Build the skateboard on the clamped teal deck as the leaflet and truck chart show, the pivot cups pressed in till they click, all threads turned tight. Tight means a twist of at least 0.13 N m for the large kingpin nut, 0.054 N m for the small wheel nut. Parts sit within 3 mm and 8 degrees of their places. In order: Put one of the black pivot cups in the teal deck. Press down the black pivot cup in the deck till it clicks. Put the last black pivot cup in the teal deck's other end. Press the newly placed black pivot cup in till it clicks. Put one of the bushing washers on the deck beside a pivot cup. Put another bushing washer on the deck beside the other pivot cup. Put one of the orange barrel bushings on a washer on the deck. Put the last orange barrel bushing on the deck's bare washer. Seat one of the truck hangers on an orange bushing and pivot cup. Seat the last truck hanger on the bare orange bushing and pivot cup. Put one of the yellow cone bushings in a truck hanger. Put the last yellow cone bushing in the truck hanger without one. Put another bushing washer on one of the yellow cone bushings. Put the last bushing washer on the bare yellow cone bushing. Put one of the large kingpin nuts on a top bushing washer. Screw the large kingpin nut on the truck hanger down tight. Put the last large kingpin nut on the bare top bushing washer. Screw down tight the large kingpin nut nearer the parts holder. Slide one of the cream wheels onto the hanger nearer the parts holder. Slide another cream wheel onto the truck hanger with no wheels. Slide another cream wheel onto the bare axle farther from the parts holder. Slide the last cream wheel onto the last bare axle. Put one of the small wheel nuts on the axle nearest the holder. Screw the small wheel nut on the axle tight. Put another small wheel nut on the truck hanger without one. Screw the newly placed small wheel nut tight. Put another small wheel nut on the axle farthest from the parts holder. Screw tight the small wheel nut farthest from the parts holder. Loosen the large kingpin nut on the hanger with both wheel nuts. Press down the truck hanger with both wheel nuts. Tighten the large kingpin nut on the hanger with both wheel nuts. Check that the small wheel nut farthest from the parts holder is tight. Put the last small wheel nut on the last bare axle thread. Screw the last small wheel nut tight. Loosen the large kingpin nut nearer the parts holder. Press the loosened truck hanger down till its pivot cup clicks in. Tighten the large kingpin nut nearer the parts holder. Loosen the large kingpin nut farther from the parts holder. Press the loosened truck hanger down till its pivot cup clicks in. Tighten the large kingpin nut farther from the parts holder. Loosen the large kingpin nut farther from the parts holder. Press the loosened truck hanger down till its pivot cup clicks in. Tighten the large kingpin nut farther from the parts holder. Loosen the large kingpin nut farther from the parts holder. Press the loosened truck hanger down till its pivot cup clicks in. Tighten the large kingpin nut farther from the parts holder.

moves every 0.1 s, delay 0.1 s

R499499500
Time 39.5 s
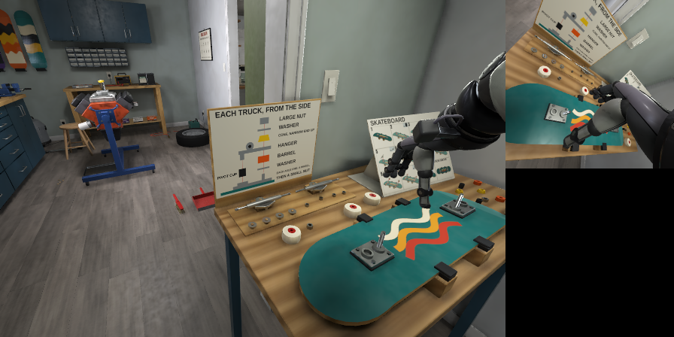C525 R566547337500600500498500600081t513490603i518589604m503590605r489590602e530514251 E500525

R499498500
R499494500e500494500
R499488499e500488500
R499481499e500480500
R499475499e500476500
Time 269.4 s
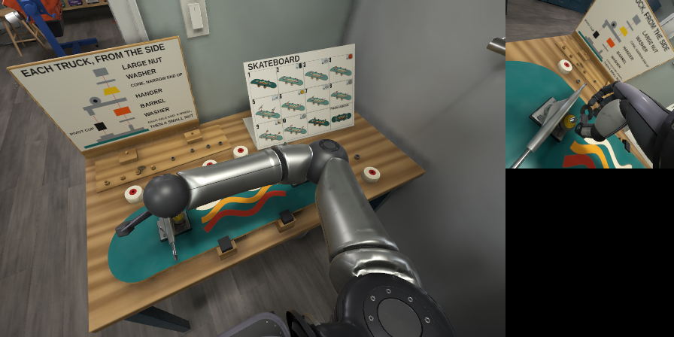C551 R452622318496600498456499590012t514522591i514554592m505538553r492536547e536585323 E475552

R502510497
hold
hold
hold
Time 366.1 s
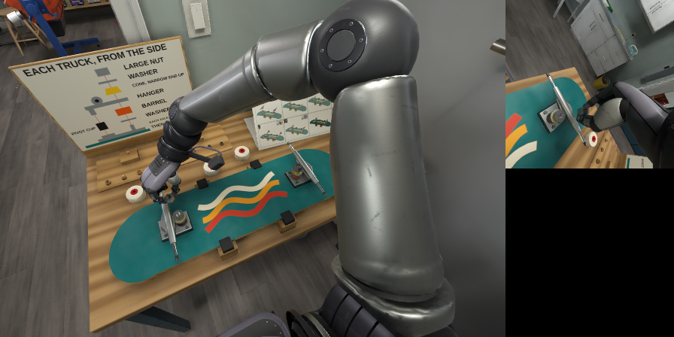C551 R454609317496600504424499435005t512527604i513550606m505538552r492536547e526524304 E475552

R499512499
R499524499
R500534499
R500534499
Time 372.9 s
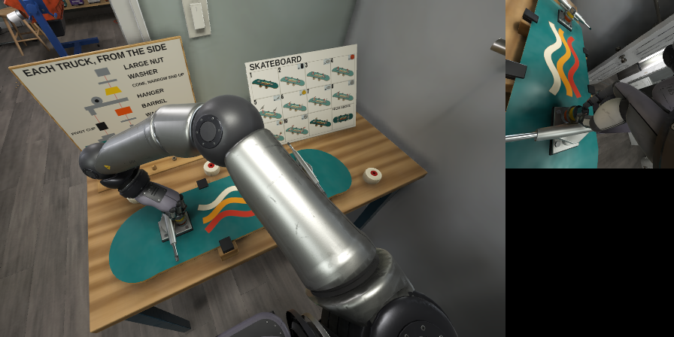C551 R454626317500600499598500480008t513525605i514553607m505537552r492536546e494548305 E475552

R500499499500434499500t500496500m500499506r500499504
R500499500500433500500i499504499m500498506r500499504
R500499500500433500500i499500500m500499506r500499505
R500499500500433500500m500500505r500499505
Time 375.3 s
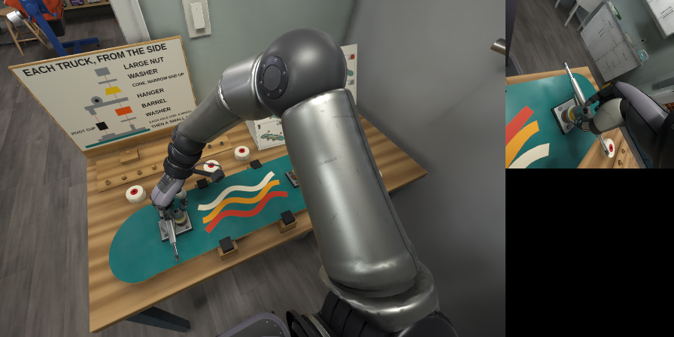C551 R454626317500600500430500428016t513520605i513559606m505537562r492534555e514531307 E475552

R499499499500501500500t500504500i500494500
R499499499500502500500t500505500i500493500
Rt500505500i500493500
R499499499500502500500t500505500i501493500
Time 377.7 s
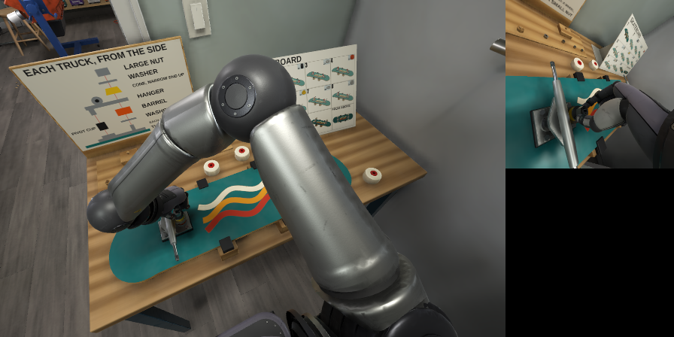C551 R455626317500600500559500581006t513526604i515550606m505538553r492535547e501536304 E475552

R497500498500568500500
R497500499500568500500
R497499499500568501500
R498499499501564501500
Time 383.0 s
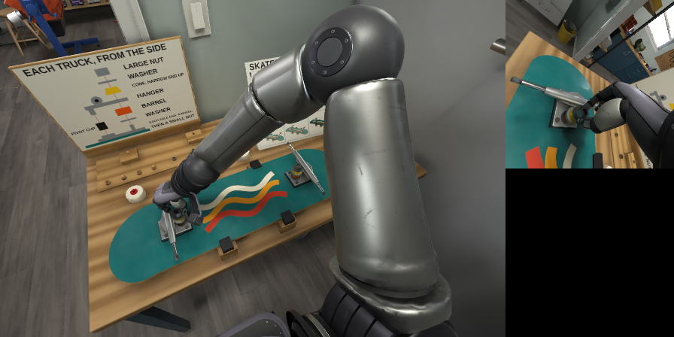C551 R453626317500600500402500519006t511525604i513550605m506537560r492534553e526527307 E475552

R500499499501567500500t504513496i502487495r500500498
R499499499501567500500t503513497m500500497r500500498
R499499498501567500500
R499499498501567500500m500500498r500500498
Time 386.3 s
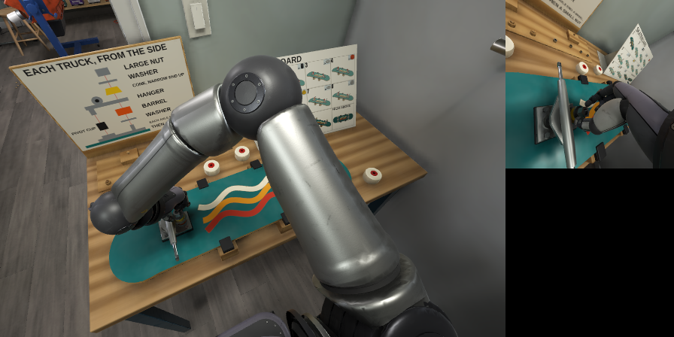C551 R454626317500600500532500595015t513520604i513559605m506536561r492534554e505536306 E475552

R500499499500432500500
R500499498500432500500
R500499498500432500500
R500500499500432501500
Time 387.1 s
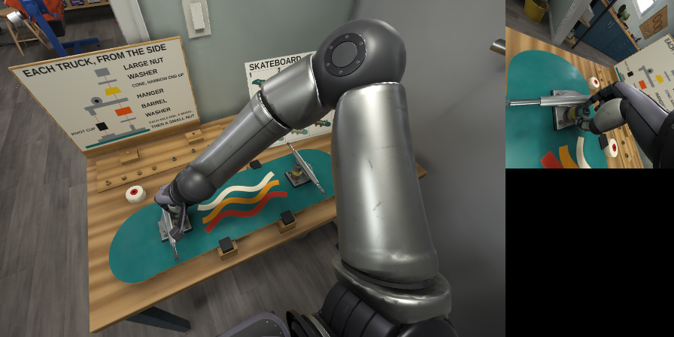C551 R453627316500600500405500532015t513520604i513559605m506536562r492534555e527529309 E475552

R499497499500432500500e459500488
R501499499499432499500
R502499499499435499500
R502500499499453499500
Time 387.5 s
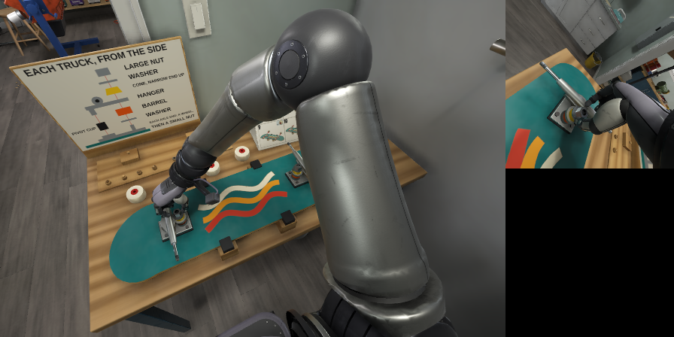C551 R453626317499600501410500456015t513520604i513559605m506536562r492534555e515527304 E475552

hold
hold
hold
hold
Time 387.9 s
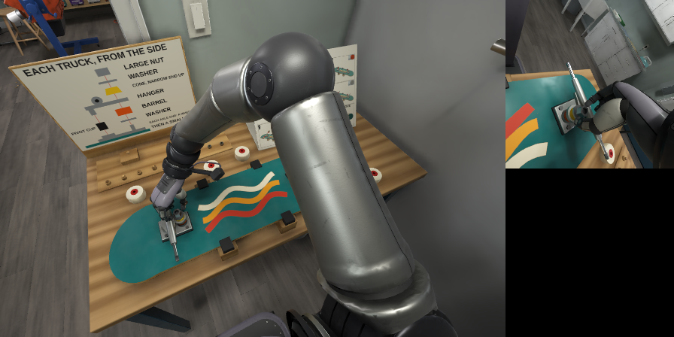C551 R454626317500600500436500424015t513520604i513559605m506536562r492534555e511532306 E475552

hold
Rt500505500i500495500
R500499499500501500500
R500499499500502500500t500505500i500495500
Rt500504500i500494500
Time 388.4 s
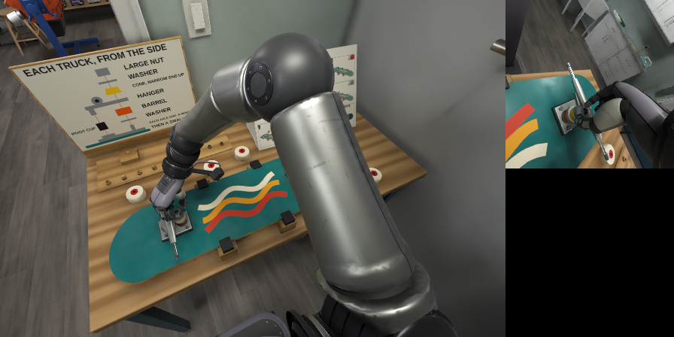C551 R454626317500600500436500424011t513523604i513556606m506536562r492534555e510532306 E475552

R499499499500502500500t500502500i501495500
R499499499500506500500t500499500i501494500
R499500499500522500500t500503499i500496499e507490495
R500500499500541500500t501510497i501492497m500500499r500500499
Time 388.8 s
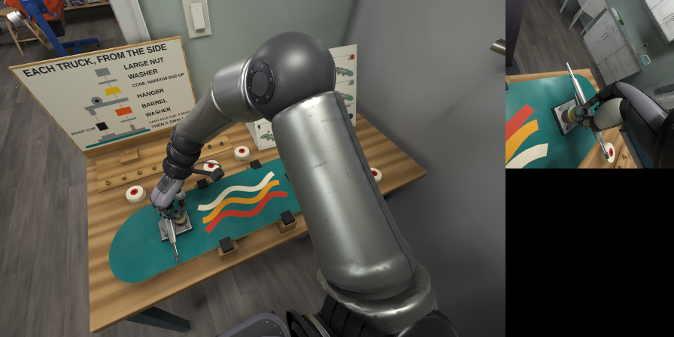C551 R454626317500600500433500426007t513524605i513551606m506537562r492534555e511531306 E475552

R501500500500556500500t502516495i502488495m500500497r500500497
R500499500500564500500t502517495i502488495
R500499500500567500500m500500497
R501500499500568499500t503515496m500500497r500500498
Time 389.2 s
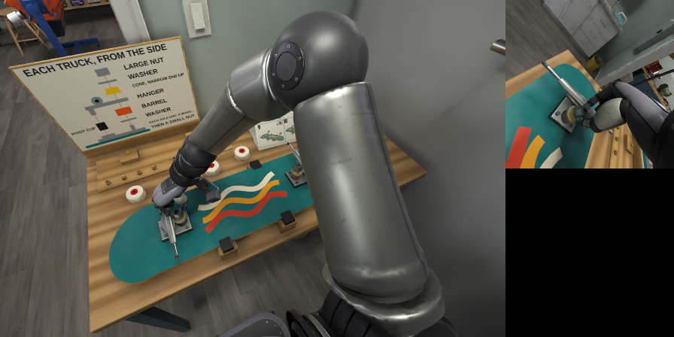C551 R453626317499600500404499471006t512525604i514549605m506537560r492534553e517526304 E475552

R501500498500569499500r500500498
R501499499500569499500m500500497r500500498
R501499499500569500500
R500499499501569500500i502486495m500500497r500500498
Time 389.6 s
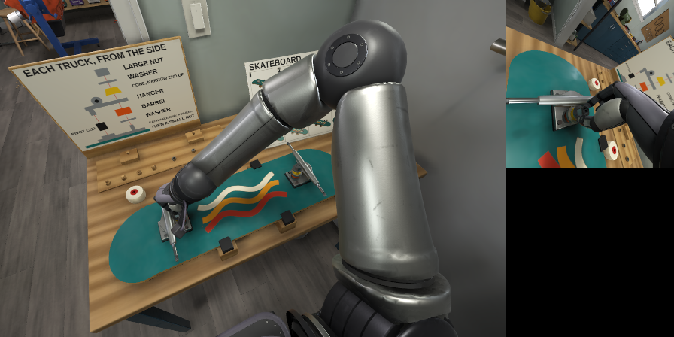C551 R453627317501600499412501548005t512526604i513551605m506537557r492534551e529532311 E475552

R499499498501569500500
R499499498502569500500
R499499498501569500500m500501498r500501498
R499499498501568500500
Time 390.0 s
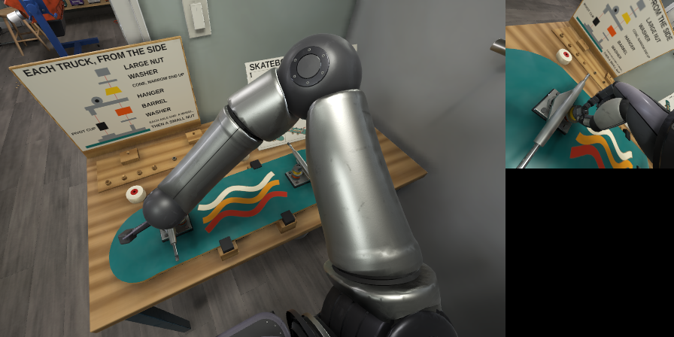C551 R454626317500600499472501596005t513526604i513551605m506537554r492534549e517534310 E475552

R499499498501568500500
R499499498501568500500
R499499498501569500500r499501499
R498499498500569500500
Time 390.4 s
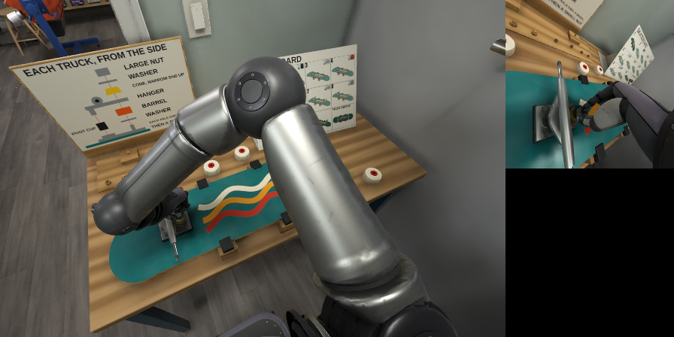C551 R454626317500600500549500587006t513526604i513550605m506538552r492535547e503539307 E475552

R498499499500569500500
R498499499500568500500
R499499499500568500500
R499499499500564500500
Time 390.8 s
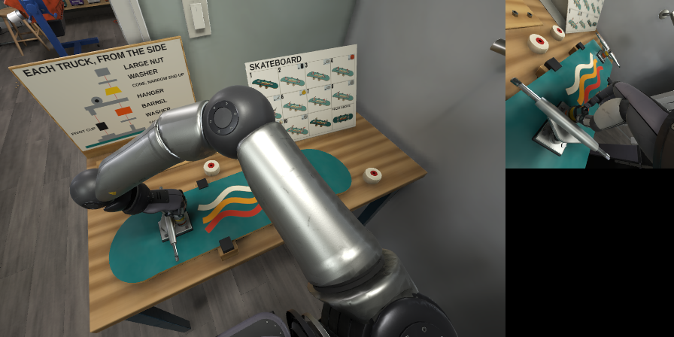C551 R454626317500600500597500526006t513526604i513551605m506538552r491536546e496548307 E475552

R499499499500547500500
hold
hold
hold
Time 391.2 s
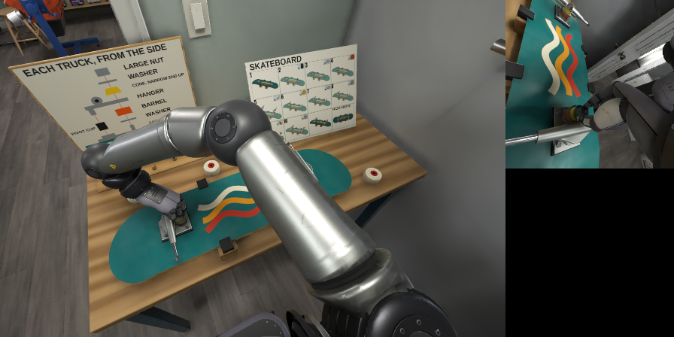C551 R454627316500600500595500468006t513526604i513551605m506538552r491536546e496553309 E475552

hold
R499499499500499500500t501510497i502489497
R499499499500494500500t500504499i500496499
R499498499500476500500t500499500i500501500
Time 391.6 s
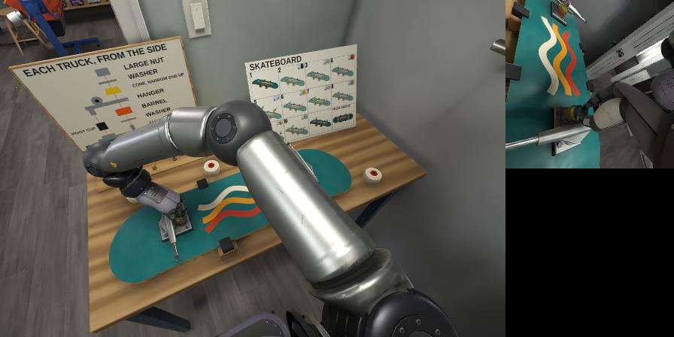C551 R454627317500600500594500466006t513526604i513551605m506538552r491536546e496554309 E475552

R500498499500456500500t500498500i500502500
R500498499500441500500t500496500i500503500
R500499499500435500500t500495500i500503500
R500499500500434500500t500495500i500505499m500499504r500499504
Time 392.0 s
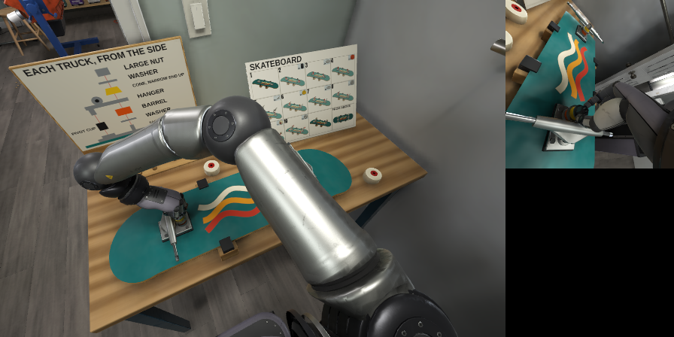C551 R454626317500600499600500505009t513524604i513554606m506538552r491536546e496550308 E475552

R500499500500433500500t500497500i500505499m500499505r500499505
R500499500500433500500i500503499r500500506
R500499499500433500500i500501500m499500505r501499505
R500499499500434500500i500499500m499500505r501499504
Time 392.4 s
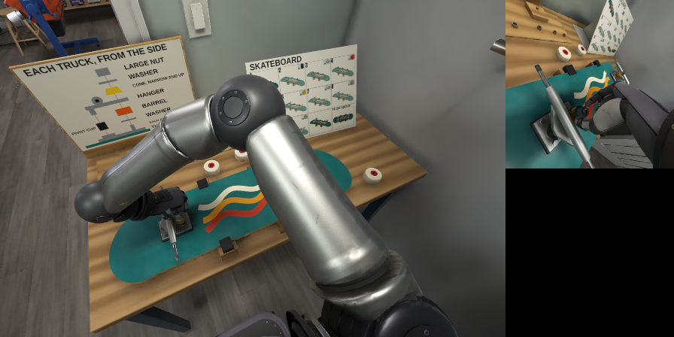C551 R454626317500600499568500573016t513520604i513559605m506537557r491535551e501543307 E475552

R500499499500434500500
R500500499500433500500
R500500499500433500500r500500501
R500499498500433500500m500500501
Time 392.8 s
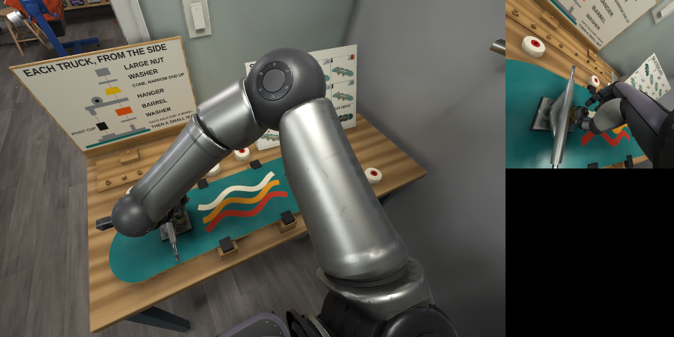C551 R454626317500600500498500600016t513520604i513559605m505537561r492534555e512536310 E475552

R500499498500433500500
R500499498500433501500
R500500499500434501500
R500500499500435501500
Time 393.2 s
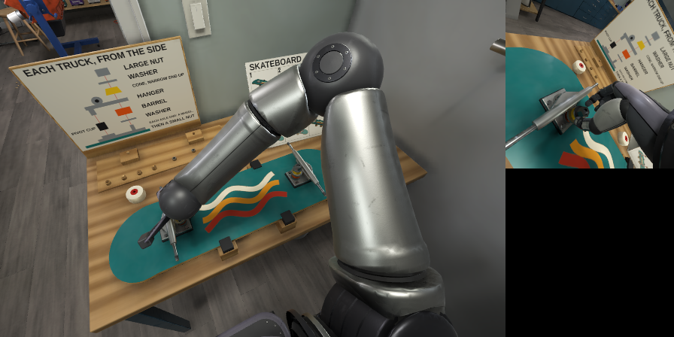C551 R454626317501600500428501570015t513520604i513559605m505536562r492534555e527534313 E475552

R498499501500437501500
R497497501500437501500
R498496501500436501500
R500497499500435500500
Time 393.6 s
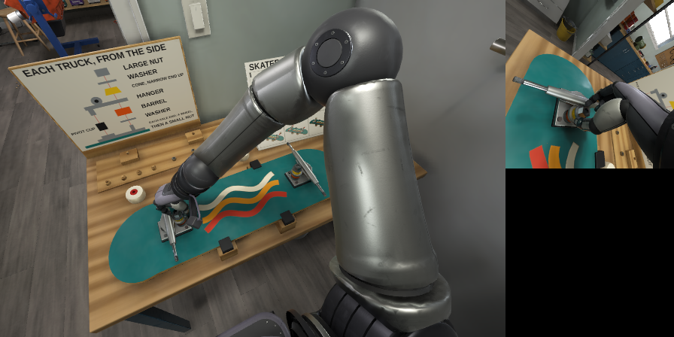C551 R453627317500600501400500503015t513520604i513559605m505536562r492534555e522526305 E475552

R502499499499435499500
R503500499499451499500
R502500499499471499500
hold
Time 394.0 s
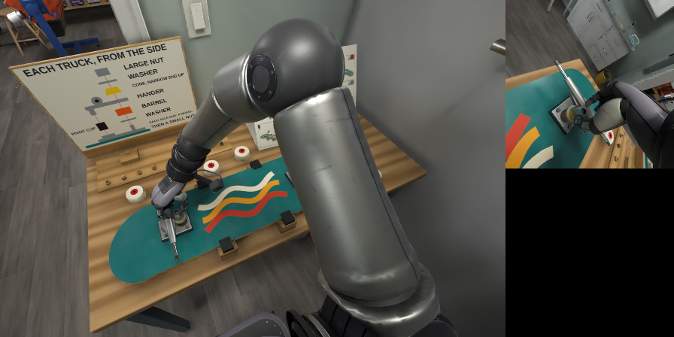C551 R453626317499600501423500436016t513520604i513559605m505536562r492534555e510529303 E475552

hold
R499499498
hold
hold
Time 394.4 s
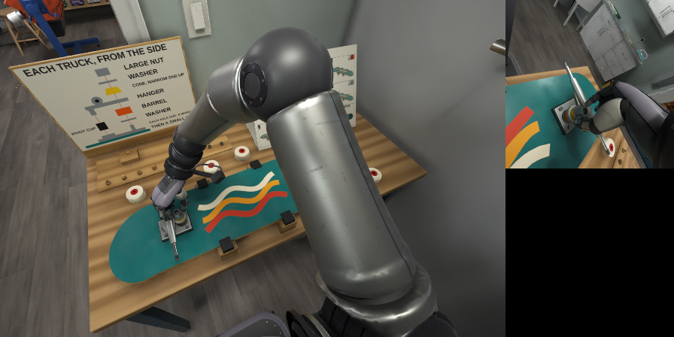C551 R454626317500600500430500429016t513520604i513559605m505536562r492534555e509530304 E475552

hold
hold
R499499499
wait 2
R500500499500501500500t500505500i500496500
R500501499
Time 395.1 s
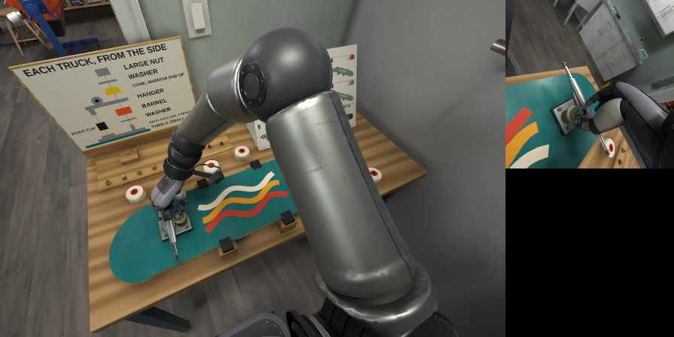C551 R453626317500600500429500429016t513520604i513559605m505536562r492534555e509530303 E475552

R500501499500502500500i500496500
R500500499500502500500t499504500i500496500
R500500499500502500500t499499500i500496500
R500499499500505500500i500496500e499497497
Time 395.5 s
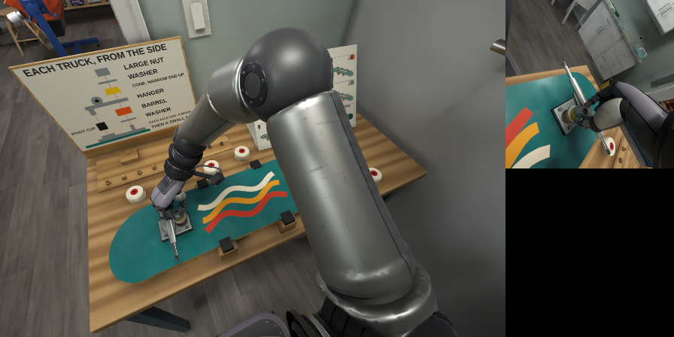C551 R454627317500600500428500431009t513524605i513554605m505536562r492534555e509530304 E475552

R499499499500521500500i500496500
R499499499500540500500i500496500
R500500500500556500500i500495500
R501500500500563500500i500497500
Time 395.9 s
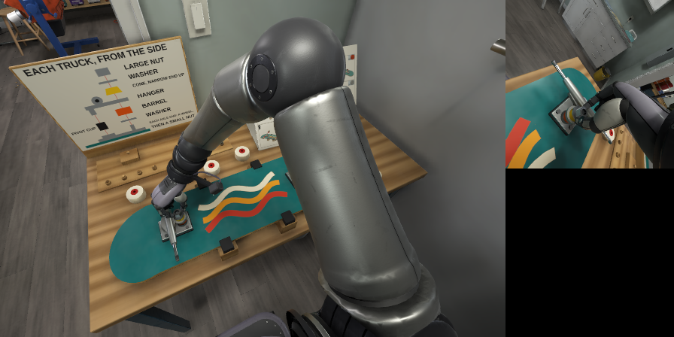C551 R453627317499600500412500453009t512522605i513550605m505536562r492534555e511528303 E475552

R502500499500564499500t502508498i501495498
R502501498500563499500t503513497i502491496m500500498r500500498e555526533
R503500498500563499500t503518495i502487494m500500497
R502498499500565500500t504515496i502487495r500500497
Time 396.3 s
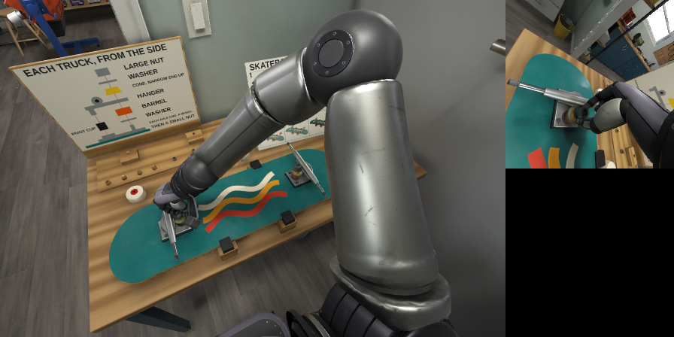C551 R453627317501600500403501524007t511524604i513550605m505537561r492534555e525528307 E475552

R500498499501567501500i502486495m500500497
R500498499501567501500t503511497m500500497r500500498
R499498498501567500500r500500498e455507495
R499498498501567500500
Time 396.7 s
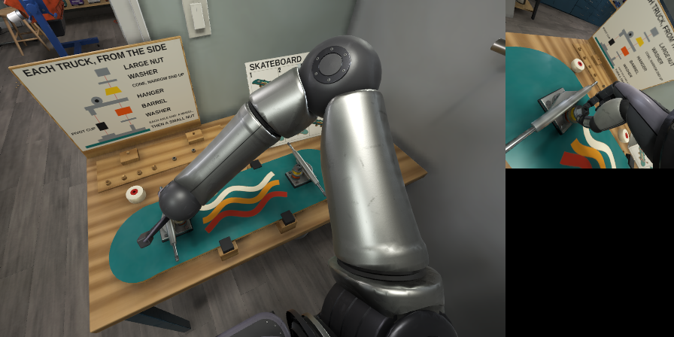C551 R454627317500600499446501584006t513526604i513551605m505537558r492534552e526535313 E475552

R499499498501568500500i503485494m500500497r500500498
R499499498501568500500
R499498498501568500500r500500498
R499498497501567500500t502513496m500500498r500500498
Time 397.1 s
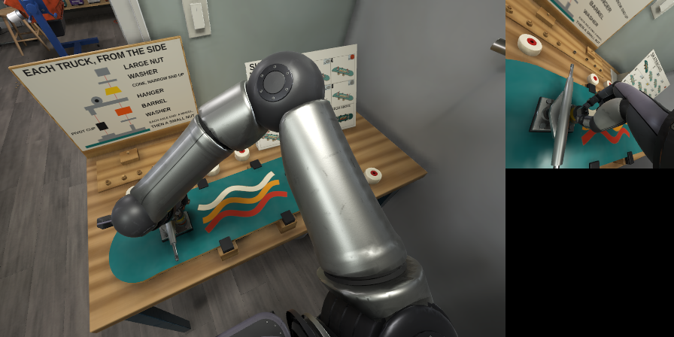C551 R454627317500600499521501598006t512525604i514550605m505537555r492534550e510538310 E475552

R498499497501567500500
R498499497500567500500
R498499498500567500500i501486495m500501499r500501499
R498499498500567500500
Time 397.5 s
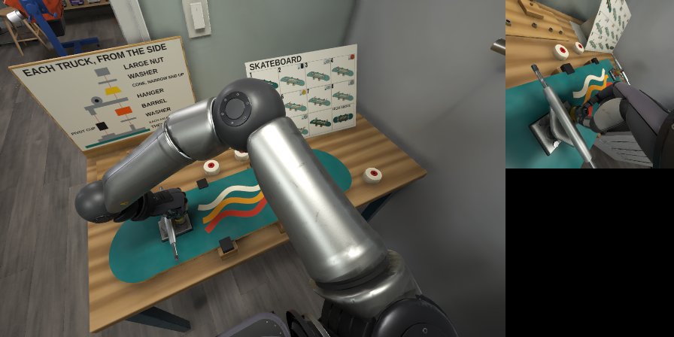C551 R454627317500600500583500555006t512525604i515550605m505537553r492534548e500545308 E475552

R497499498500568500500
R498498498500566500500
R498498499500550500500t502511497r499501499
R498498499500529500500
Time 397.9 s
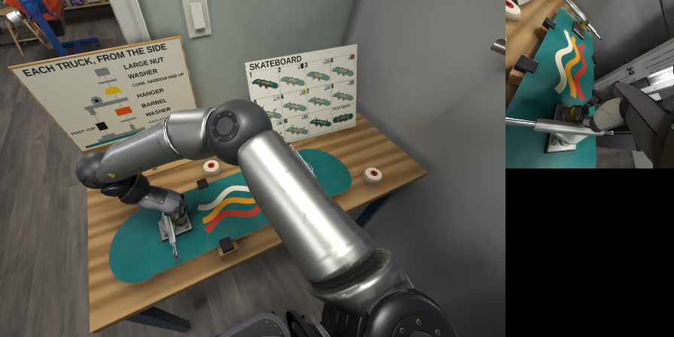C551 R454627316500600499598500482006t513526604i513551606m505538553r492535548e497553309 E475552

hold
hold
hold
R498498499501498501500t500509497i502486495
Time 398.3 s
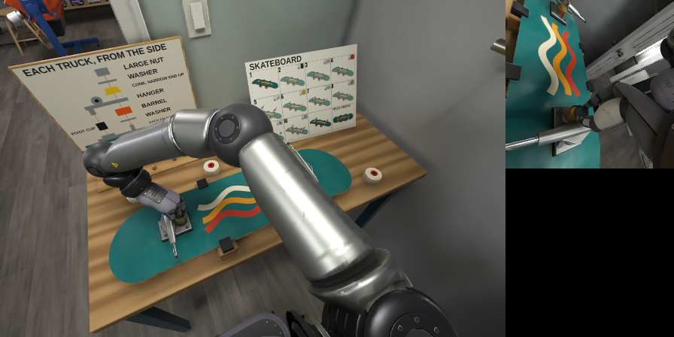C551 R454627316501600499594499466006t514526604i513551606m505538553r491536547e497555310 E475552

R498498499501493501500t500504499i501494498
R498498499501475501500t500499500i500501500
R499498499500455501500t500498500i500502500
R499498499500440500500t500496500i500502500
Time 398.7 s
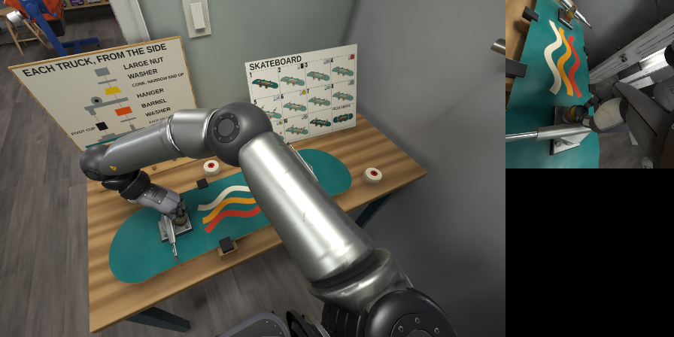C551 R454627316500600500598500480008t514526604i513553606m505538553r491536547e497555310 E475552

R500499500500434500500t500495500i500503499
R500499500500432500500i500506499m500499503r500499503
R500499500500432500500t499498500r500499504
R500499499501432500500m500498506r500500505
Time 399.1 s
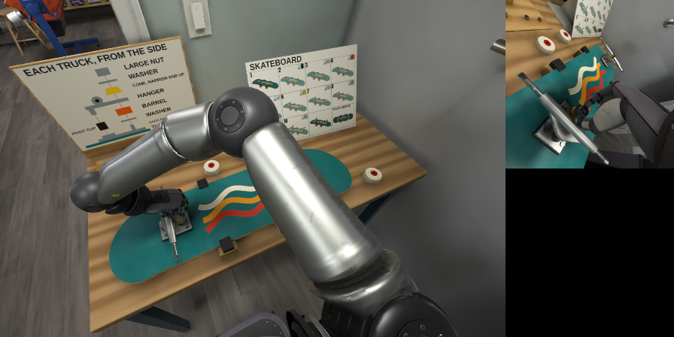C551 R454626317500600499586500552014t514521604i513558605m505537554r491535548e498548309 E475552

R500499499501433500500i500501500m500499506r501499505
R500499499500433500500i500499500m500500505r501499504
R500499499500433500500m500501504r500499503
R500499499500432500500m500500502r500499502
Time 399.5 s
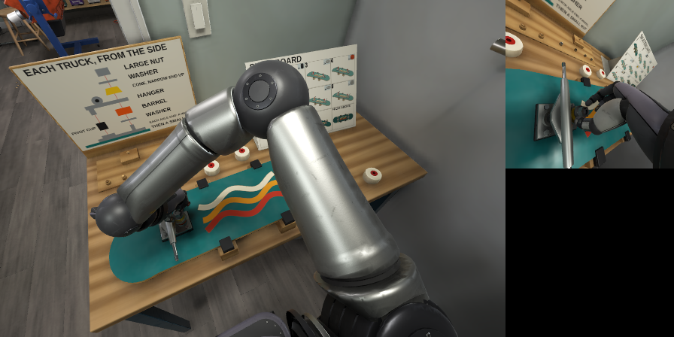C551 R454626317500600500525500597015t513520604i513560605m505536560r492534554e507541310 E475552

R500499499500432500500m500500501
R500499499500432500500m500500501r500500501
R500499499500432500500
R500500499500432500500
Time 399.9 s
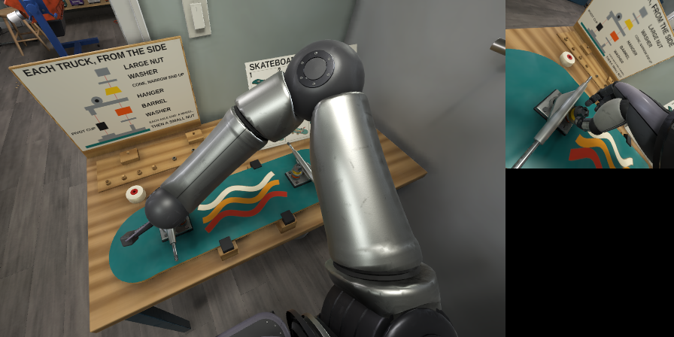C551 R454626317500600500449500586015t513520604i513559605m505536562r492534555e521536313 E475552

R500500499500433500500
R499500498500437500500
R497498500500442502500
R496497501500443502500e447468463
